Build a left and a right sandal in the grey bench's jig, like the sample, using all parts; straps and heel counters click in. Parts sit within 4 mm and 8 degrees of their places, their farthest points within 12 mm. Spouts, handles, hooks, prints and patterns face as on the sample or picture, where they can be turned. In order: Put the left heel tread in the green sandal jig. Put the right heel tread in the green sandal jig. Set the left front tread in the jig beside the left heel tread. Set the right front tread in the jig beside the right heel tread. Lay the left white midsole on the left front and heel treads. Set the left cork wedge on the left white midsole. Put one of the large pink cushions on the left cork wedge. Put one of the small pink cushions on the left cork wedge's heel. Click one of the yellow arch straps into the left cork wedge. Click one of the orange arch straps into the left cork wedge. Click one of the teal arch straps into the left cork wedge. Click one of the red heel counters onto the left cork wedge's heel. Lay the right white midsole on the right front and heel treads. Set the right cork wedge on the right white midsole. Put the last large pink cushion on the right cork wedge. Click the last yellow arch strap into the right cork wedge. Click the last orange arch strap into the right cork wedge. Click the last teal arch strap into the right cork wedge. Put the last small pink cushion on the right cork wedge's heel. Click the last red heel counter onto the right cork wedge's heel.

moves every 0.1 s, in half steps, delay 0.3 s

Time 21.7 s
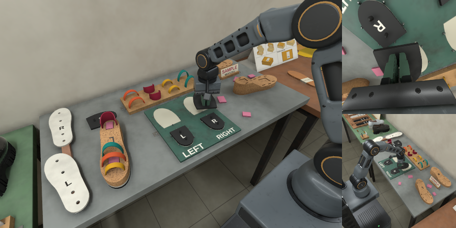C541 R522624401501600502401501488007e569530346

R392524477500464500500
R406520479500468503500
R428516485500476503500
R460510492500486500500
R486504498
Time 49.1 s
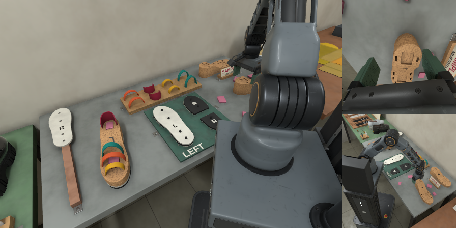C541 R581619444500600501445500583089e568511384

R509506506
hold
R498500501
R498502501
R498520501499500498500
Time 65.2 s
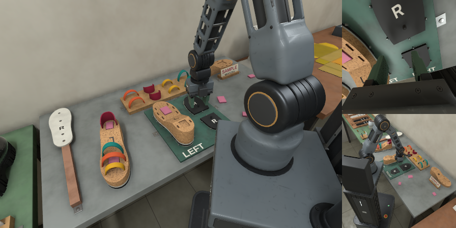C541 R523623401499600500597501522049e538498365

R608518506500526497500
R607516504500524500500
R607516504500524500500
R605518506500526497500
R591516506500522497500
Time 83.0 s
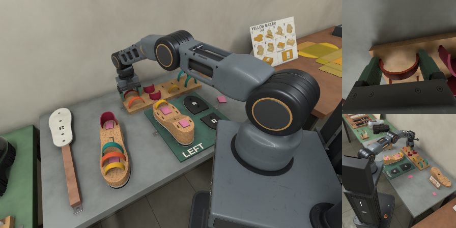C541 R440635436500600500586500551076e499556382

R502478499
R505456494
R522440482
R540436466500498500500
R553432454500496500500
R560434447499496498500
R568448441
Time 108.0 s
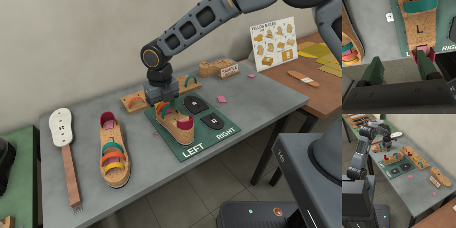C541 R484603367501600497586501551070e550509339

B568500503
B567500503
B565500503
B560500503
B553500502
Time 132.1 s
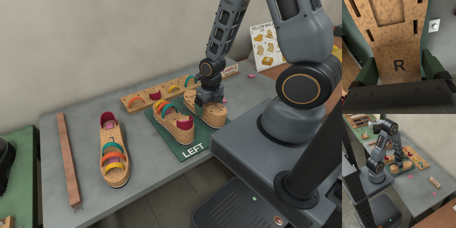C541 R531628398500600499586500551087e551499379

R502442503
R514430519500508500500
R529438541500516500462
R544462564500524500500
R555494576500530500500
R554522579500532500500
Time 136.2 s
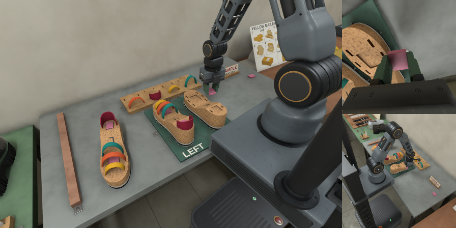C541 R534622424500600500595500532033e558500387

R467506489498488501500
R488502497498496501500
hold
hold
R503508500500496500500
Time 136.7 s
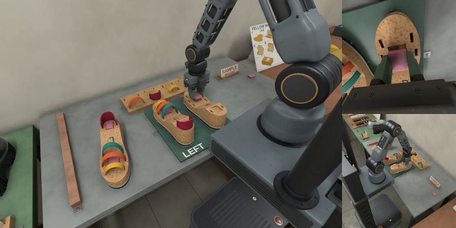C541 R519624418500600499587500549033e550502385

R501516502500494500500
R501520502
R500516500
R500510500
R500502500
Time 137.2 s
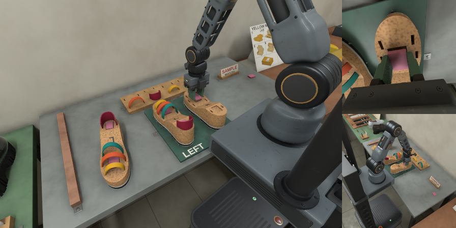C541 R519626418500600499586500551033e549503386

hold
hold
R500500500500500500508
hold
hold
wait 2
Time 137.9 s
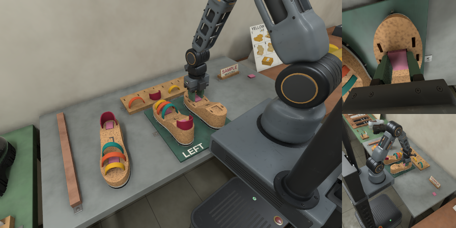C541 R519628418500600500586500551033e548505387

hold
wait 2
R495486506500500500532
R487474517
R466476539
R450488561500498500500
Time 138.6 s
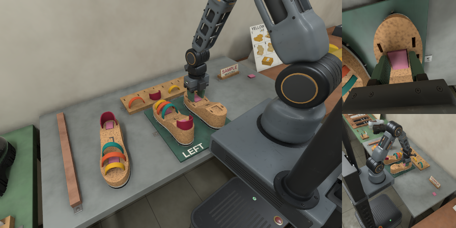C541 R519628418500600500586500551041e548505387

R439496573
R439498573
R438506572
R440516570
R452518559
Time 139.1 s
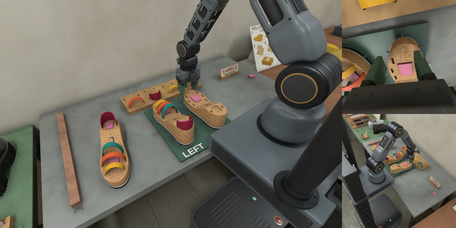C541 R509623430500600499586500551062e545508390

R464514543
R482506523
R493502507
hold
hold
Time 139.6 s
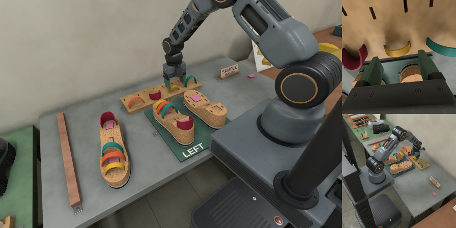C541 R495626446500600499586500551073e538521398

R498518501
R498536501
R500542500
R500538500
R502524499
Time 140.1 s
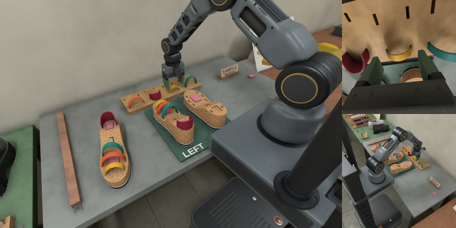C541 R494628447500600500586500551073e537523399

hold
hold
R500498500500500500475
hold
R500500500
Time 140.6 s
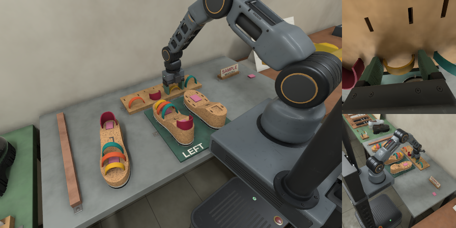C541 R494636447500600500586500551073e535527401

hold
hold
hold
hold
hold
hold
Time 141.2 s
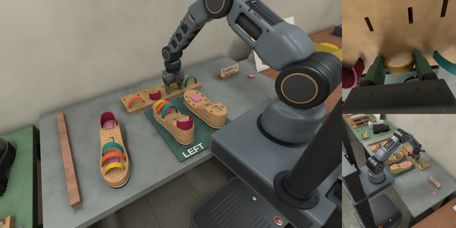C541 R494635447500600500586500551059e536527401

hold
R500482500
R505462496
R517450483
R533446467500498500500
R545446453
R553450444500496500500
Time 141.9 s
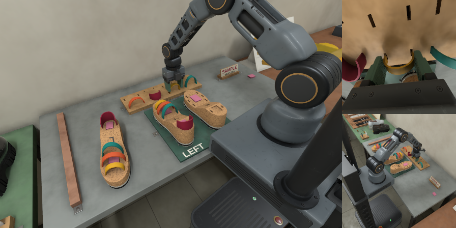C541 R496629445500600500586500551059e538522399

R560470440
R562492436
R552510445
R538516460
R520512480
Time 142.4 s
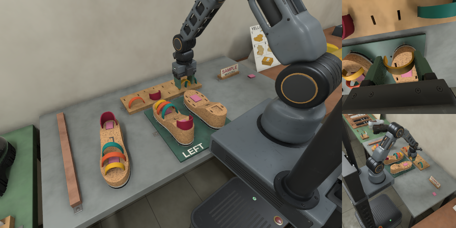C541 R509619433499600500585500553059e546508390

hold
R500500500
hold
R498502501
R498510501499502498500
R500520500499506498500
R500524500
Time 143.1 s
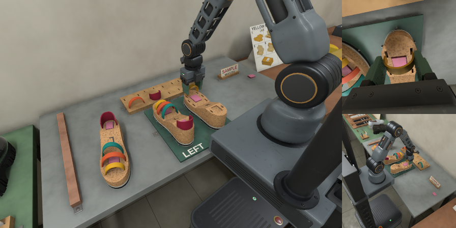C541 R516622426500600500585500553059e549504387

R500526500
R500530500
R500534500
R500534500
hold
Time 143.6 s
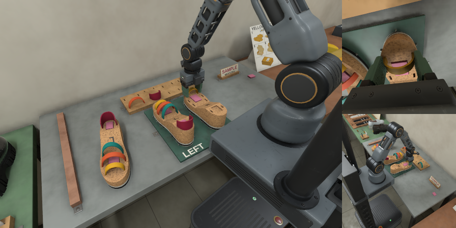C541 R516627426501600499586500551059e547507390

hold
R500518500
R502506499500500500515
R502504499
hold
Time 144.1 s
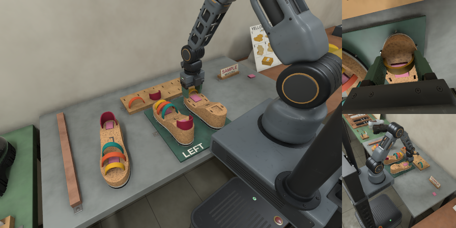C541 R515627426500600500586500551059e546508390

hold
hold
R500498500
hold
hold
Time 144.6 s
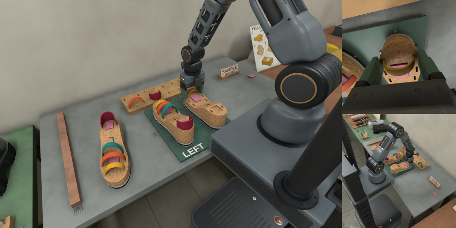C541 R516628426500600500586500551074e546508390

hold
R496468501
R486440501500500500516
R450440496
R414462493
R394484493
R391496492
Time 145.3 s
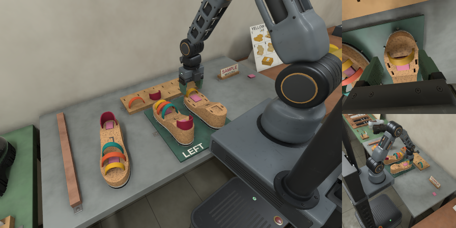C541 R513619426500600500586500551074e548504387

R392508494
R392518494
R391522492
R392522494
R392524494501498502500
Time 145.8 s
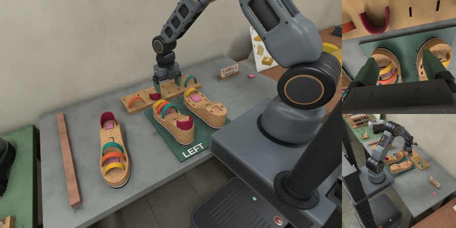C541 R485617423501600500586500551090e537510385

R395524494
R409520494
R428516495
R462510498
hold
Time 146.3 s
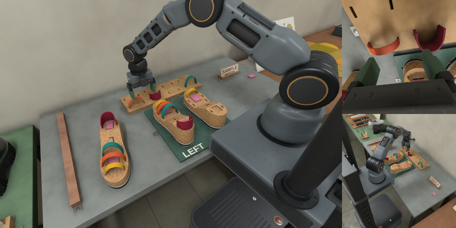C541 R457623421501600500586499552090e522528385

hold
hold
R498522501
R498544501
R500556500
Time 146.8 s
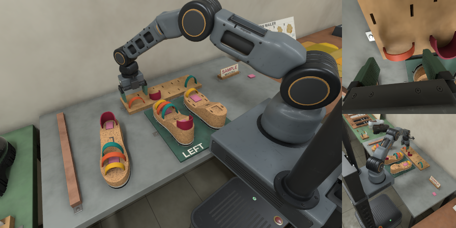C541 R450624420500600500586500552090e517536385

R501548502
R503528500
R500510500
hold
R500500500500500500475
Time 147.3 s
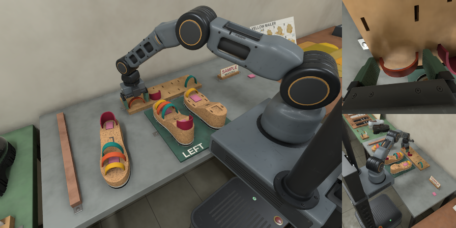C541 R450635420500600500586500552090e515542386

hold
hold
hold
hold
hold
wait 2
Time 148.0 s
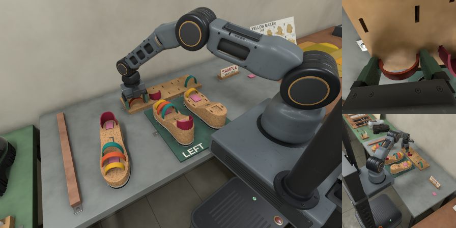C541 R450635420500600500586500552076e515543386

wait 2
R504476499
R512452499
R534430500
R560424498
R584430496500498500500
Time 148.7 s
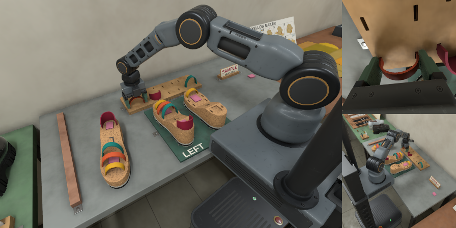C541 R451631420500600500586500552076e516539385

R597446494499496498500
R604462494499496498500
R610470495
R614476494
R613480495
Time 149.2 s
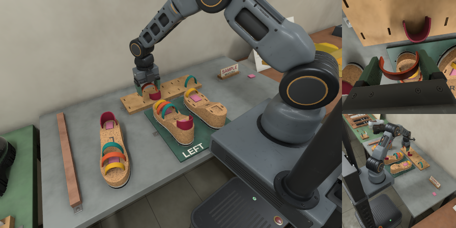C541 R469616420500600500585500553076e527519383

R613490495
R613500495
R607520494
R595540495
R574552496
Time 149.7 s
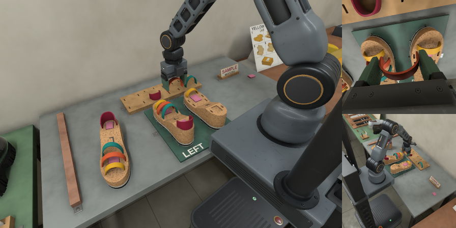C541 R499611419500600500584500554076e544503380

R550550498
R526534499
R509512499
hold
hold
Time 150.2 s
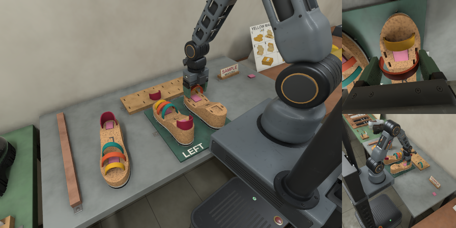C541 R519622418500600500584500554076e550501384

R498510501500504500500
R498520501500506500500
R498524501
R500524500500502500500
R500530500
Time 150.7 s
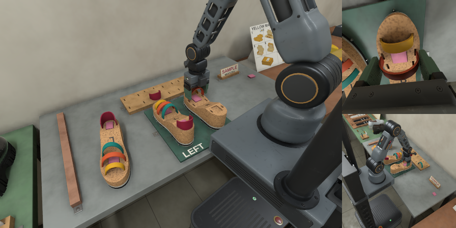C541 R519624418500600500585500552076e550502384

R500534500
R500534500
hold
hold
R500520500
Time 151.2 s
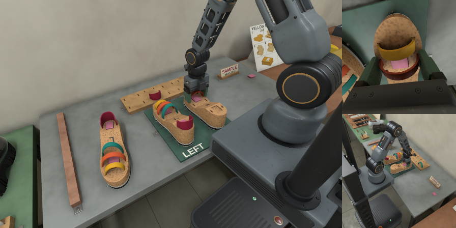C541 R519627418500600500586500551076e548505387

R500506500500500500515
R500504500
hold
R500502500
hold
hold
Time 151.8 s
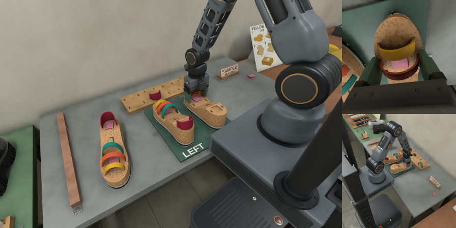C541 R519627418500600500586500551079e548504386

hold
hold
R500466500
R500436507500500500491
R499436543
R495458582
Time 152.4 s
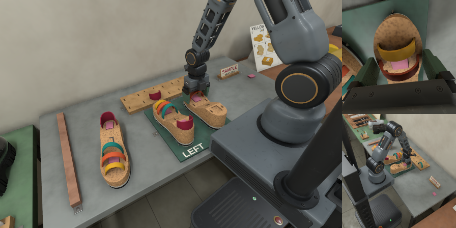C541 R519628418500600500586500551091e548504387

R494484605
R495500612
R496516611
R494526608
R495528592
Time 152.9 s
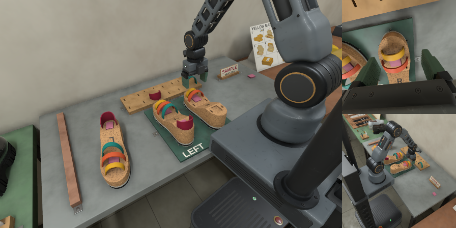C541 R518615433500600500586500551082e552503387

R497524574
R498514541
hold
R500500500
hold
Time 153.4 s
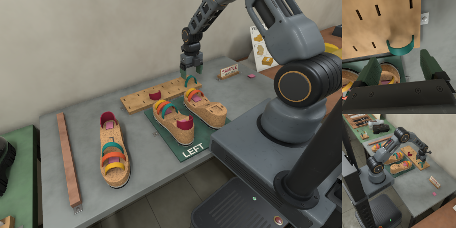C541 R517621459500600499586500551082e550517403

R500504500
R500518500
R500536500
R500546500
R500548500
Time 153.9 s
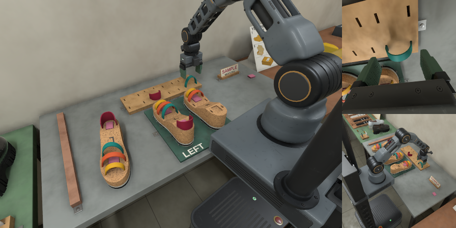C541 R517621460500600500586500551082e550518404

R500544500
R500540500
R500524500
hold
hold
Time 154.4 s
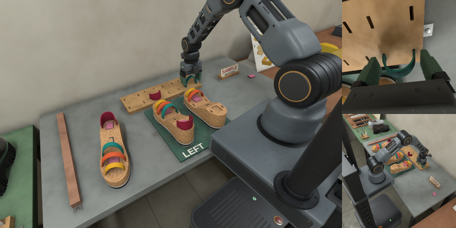C541 R517632460500600500586500551082e548524407

R500500500500500500475
R500500500
hold
hold
hold
hold
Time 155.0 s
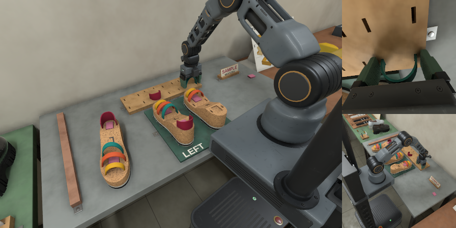C541 R517635460500600500586500551079e547526408

hold
hold
R500478497
R500454490
R503434463
R508430435
